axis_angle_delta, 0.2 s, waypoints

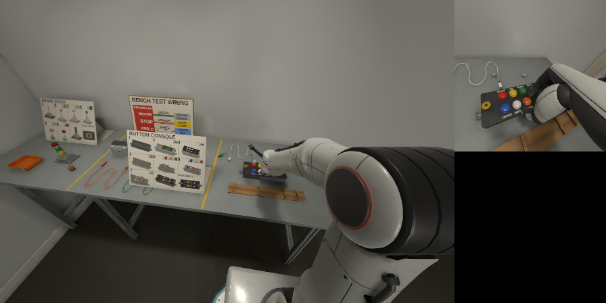R 632 40 942, 26 22 -94, 75 -66 5, 18, tips 21 38 177, 22 94 178, 9 61 95, -13 58 85, -31 57 77. Base. Head 8 41. Camera 25 168 1578, 75 11 -66, 14 -99 0

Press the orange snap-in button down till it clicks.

position: -0.9 0.8 -0.2; rotation: 0.17 0.70 0.69 0.2; gripper: 1.7; thumb: 0.0 0.0 0.0; index: 0.0 0.0 0.0; middle: -0.1 0.0 0.7; ring: 0.0 0.0 0.3; little: 0.1 -0.1 0.6
base: 0.0 0.0 0.0
head: -0.1 0.0
